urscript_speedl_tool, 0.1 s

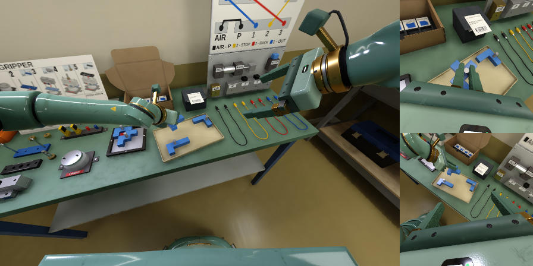R 145 193 287, -52 67 53, 47 -29 83, 110. L -109 388 426, 26 67 70, 94 0 -35, 12. Base. Camera 497, 0 76 65, 100 0 0

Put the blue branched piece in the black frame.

speedl(in_tool([0.000, 0.000, 0.000, 0.00, 0.00, 0.00]), a=5) # right
rq_move(0) # right
speedl(in_tool([-0.058, -0.157, -0.080, 0.76, 0.00, -0.73]), a=5) # left
rq_move(255) # left
set_base([0.000, 0.000, 0.00])
